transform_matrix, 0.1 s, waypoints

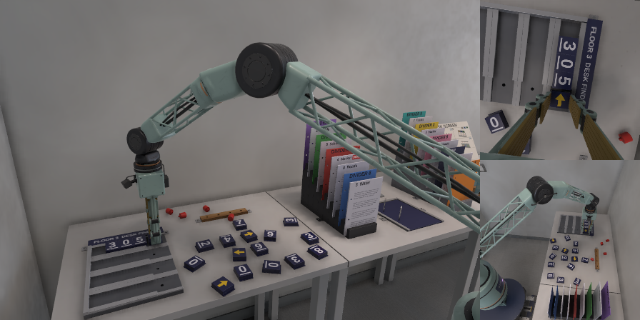R 943 385 44, 0 0 -100, 97 -26 0, 49. Base. Camera -17 749 639, 75 -58 -31, -61 -79 0
matrix: 0.261 0.965 0.000 0.943 0.965 -0.261 -0.002 0.385 -0.002 0.000 -1.000 0.044; gripper: 0.049
base: 0.000 0.000 0.000

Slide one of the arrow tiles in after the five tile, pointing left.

matrix: 0.271 0.963 0.001 0.950 0.963 -0.271 0.001 0.409 0.001 0.001 -1.000 0.043; gripper: 0.039
